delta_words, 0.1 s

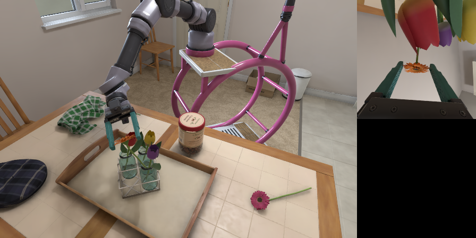R -151 397 417, 33 19 -93, 93 -27 27, 67. Camera 1435, 0 61 79, 100 -1 0

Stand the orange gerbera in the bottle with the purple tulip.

R right 8 down 16 away 18 tipnear 4 cw 1 tipleft 2 close 2
